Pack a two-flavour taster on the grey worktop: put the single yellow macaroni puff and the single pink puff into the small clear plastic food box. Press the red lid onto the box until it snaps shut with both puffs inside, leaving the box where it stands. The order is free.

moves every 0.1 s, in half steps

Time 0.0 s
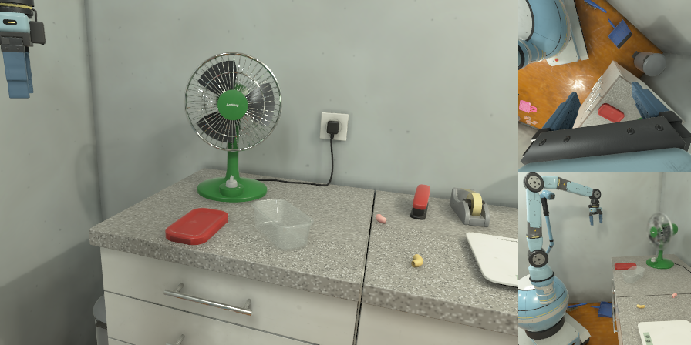C516 R397514422500600500455500589094e418434316

R500498500
R507500500
R520504498500498500500
R545512498500496500500
R570520499500494500500
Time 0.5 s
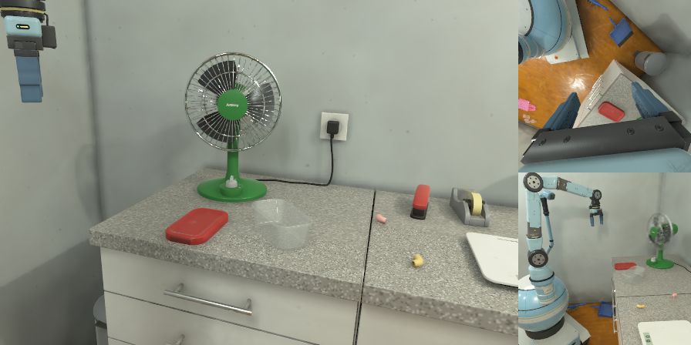C516 R403517422500600500454500589094e418434315

R591526499500492500500
R603528497500492500500
R609530499500492500500
R609532499501492498500
R608532498501490498500
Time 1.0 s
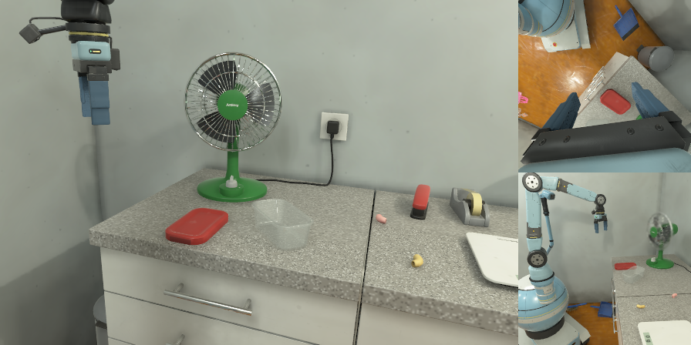C516 R428524422500600500447500585094e422434316

R609530496500490500500
R609530499500490500500
R609532499499492497500
R608532498499492497500
R608530498500490500500
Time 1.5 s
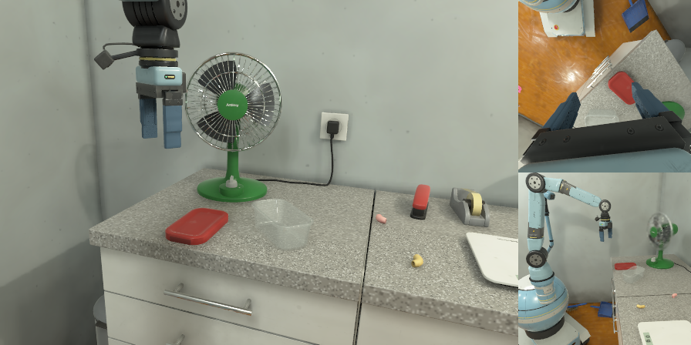C516 R460534421500600499439500580094e426435323

R608530498500490500500
R608530498501492498500
R608532498501492498500e527514546
R609532499501492498500
R607532499500490500500
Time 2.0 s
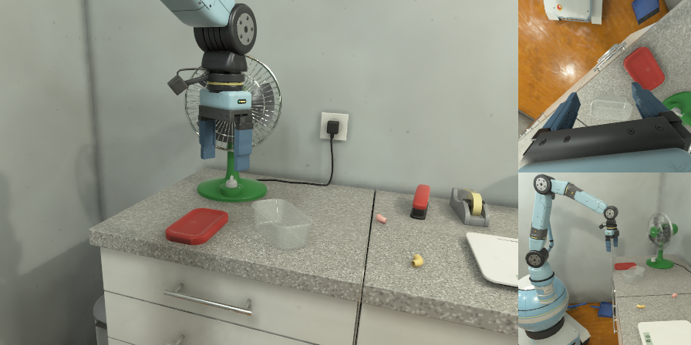C516 R490543421500600500433500574094e434439334

R608530498500490500500
R609530499501492498500
R608530498501492498460
R608532498501492498460
R608532498501490498460
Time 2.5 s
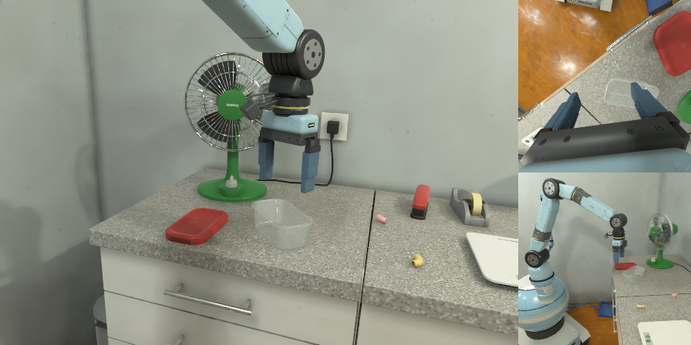C516 R519552421500600500427500568086e448446346

R608530498500490500460
R608530498500492500460
R608532498501492498465
R608532498501490498500e567548536
R608530498501490498500
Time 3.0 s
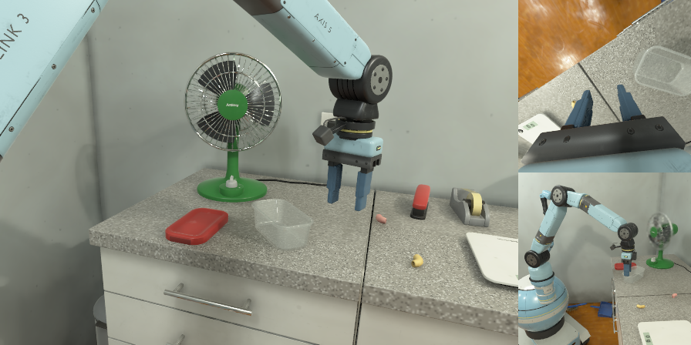C516 R548561420499600500421499561041e466457356

R608530498500492500500
R609530496500492500500
R608532498501490498500
R600536498501490498500
R589542498501490498500
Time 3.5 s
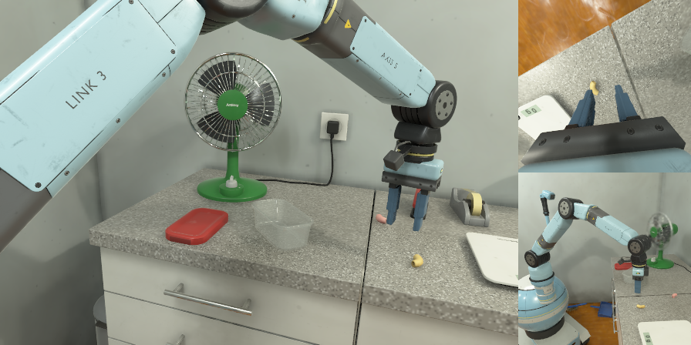C516 R576571420499600500416499555038e487473362

R565540499501492498500
R540528498501494498500
R518516501
hold
hold
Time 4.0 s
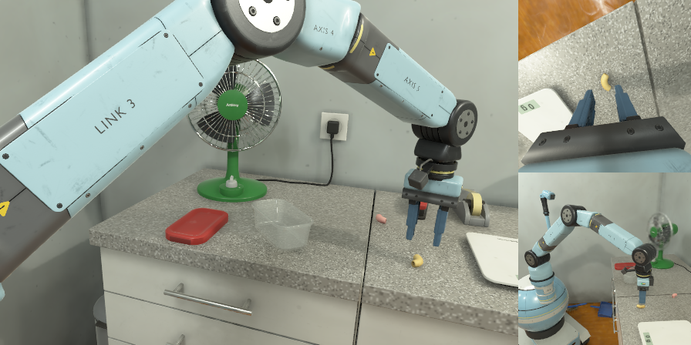C516 R584577420500600500414499551038e495482364

hold
hold
hold
R498496499
R497494498
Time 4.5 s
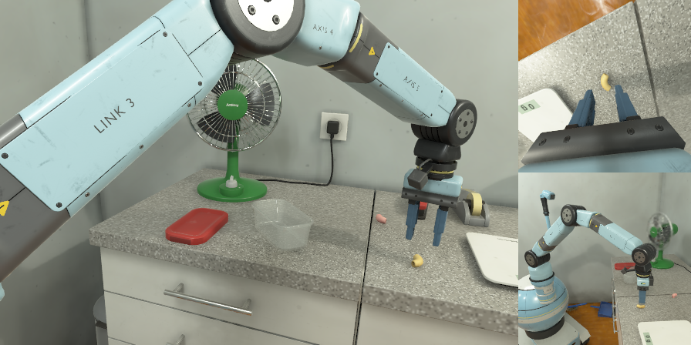C516 R584577420500600500414500551038e495482364

hold
R498494499
hold
hold
R498504499500498500500
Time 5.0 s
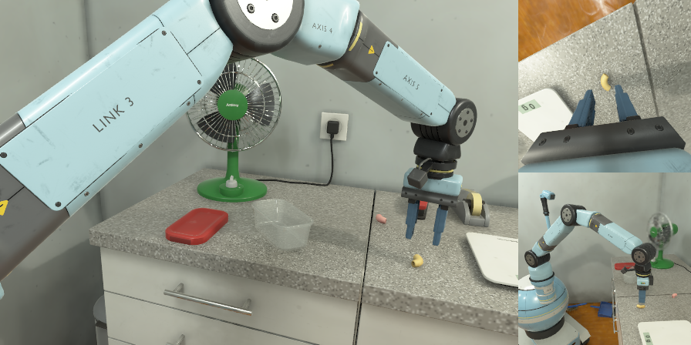C516 R584577420500600500414500551038e495481364

R496514500498496499500
R496530500498494499500
R496540500500492500500
R497542498
R497532498
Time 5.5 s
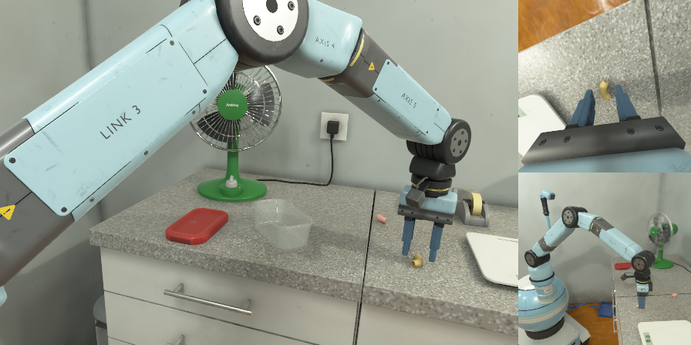C516 R583586420500600500412500547038e496484365

R498522499
R500514500
hold
R498500499
R498496499500500500478
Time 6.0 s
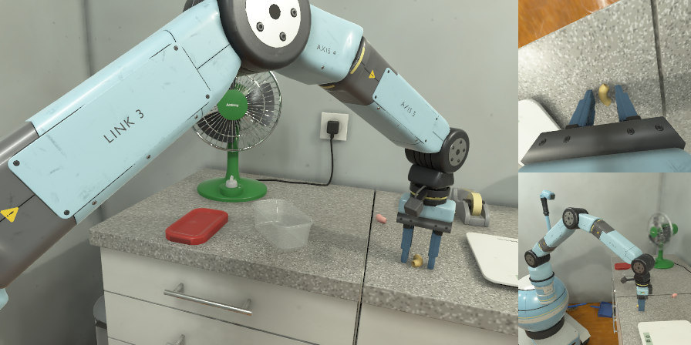C516 R583589420500600500412500547038e497485365

hold
hold
hold
hold
hold
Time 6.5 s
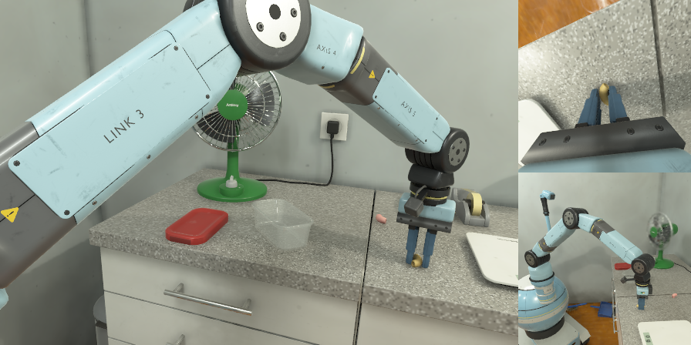C516 R583589420500600500412500547018e497485365

hold
hold
R498486499
R496472500500498500500
R489448503500494500500
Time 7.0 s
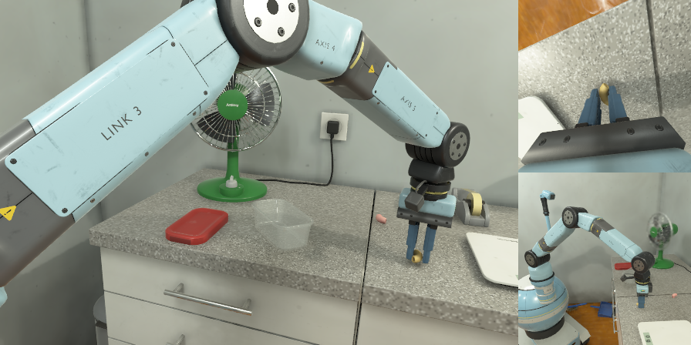C516 R583586420500600500411500546018e497484365

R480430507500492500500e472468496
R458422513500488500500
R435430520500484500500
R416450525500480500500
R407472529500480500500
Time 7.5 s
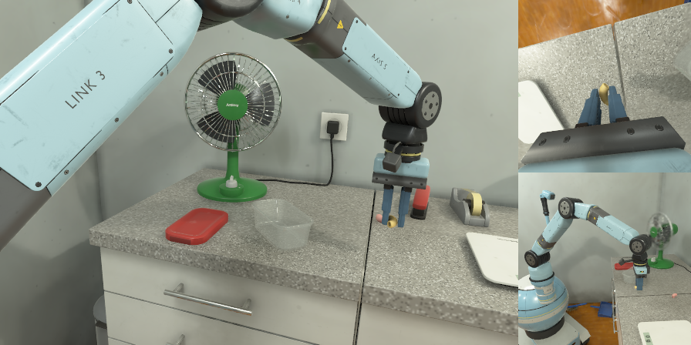C516 R570571424500600500406500535018e486473363

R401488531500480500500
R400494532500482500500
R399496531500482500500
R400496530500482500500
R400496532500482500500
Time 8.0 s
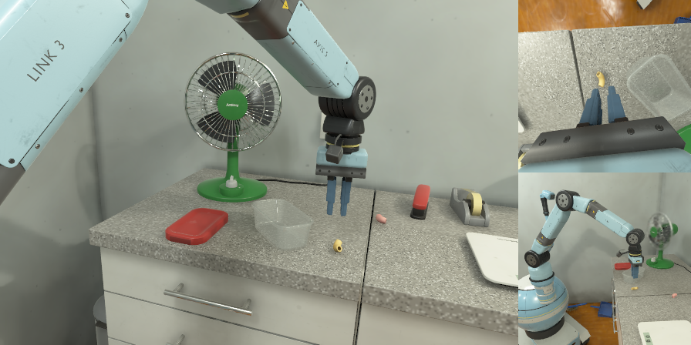C516 R544569432500600500402500518016e472463362

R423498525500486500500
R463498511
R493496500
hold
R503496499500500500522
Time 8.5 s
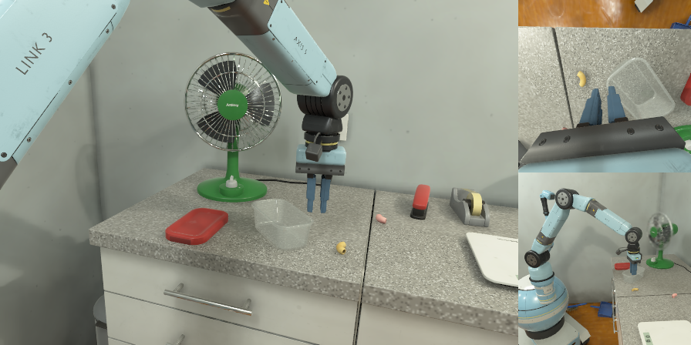C516 R534569436501600500401500512016e467460362

R512498495500502500500
R524498491500504500500
R541498485500508500500
R552504482500510500500
R552520482500510500500
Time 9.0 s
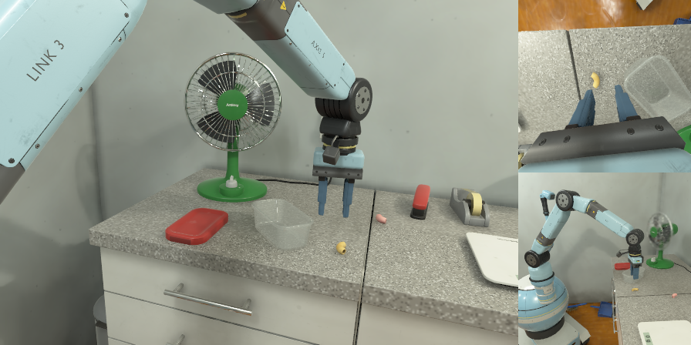C516 R544571432500600500402500518038e471463362

R539530488500508500500
R521528491
R505518499
R498506499
R498500499
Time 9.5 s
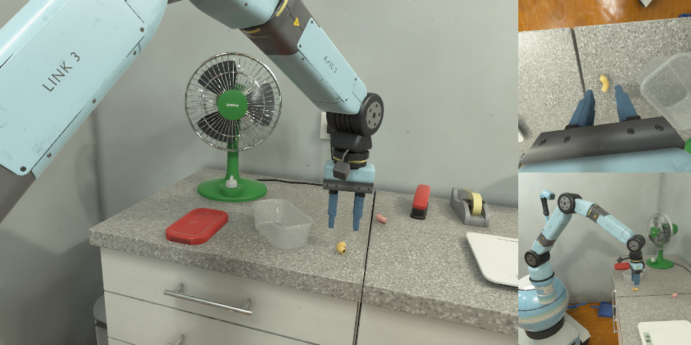C516 R548576431500600500402500521038e475466363

hold
hold
R498504499500502500500
R498514499500504500500
R499532502500506500500
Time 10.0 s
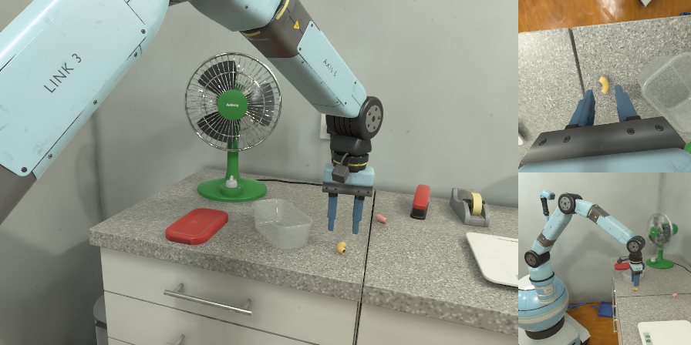C516 R548578431500600500402500522038e476467364

R499542502500506500500
R497542501
R498532499
R498524499
R498514499
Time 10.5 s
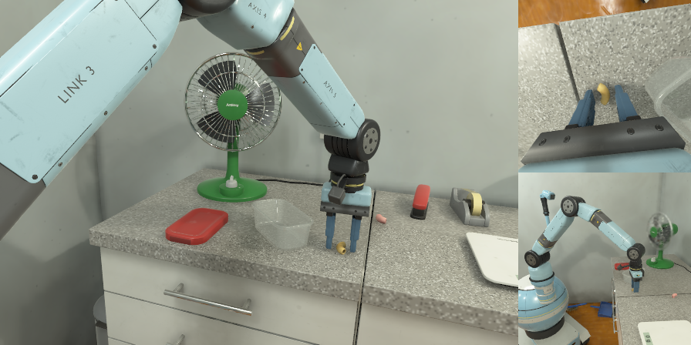C516 R548588431500600500403500525038e478471367

R498504499
hold
hold
R500496500500500500478
hold
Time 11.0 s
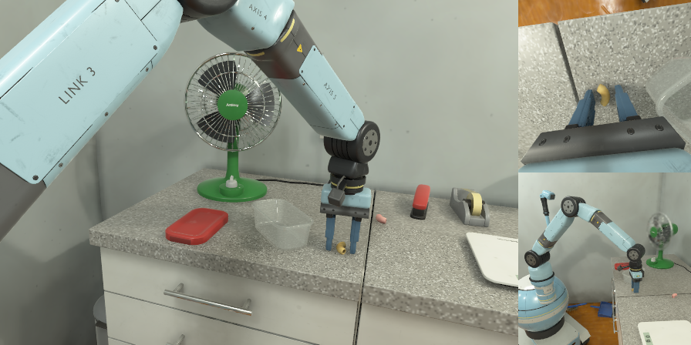C516 R548589431500600500403500525035e478471367

hold
hold
hold
hold
hold
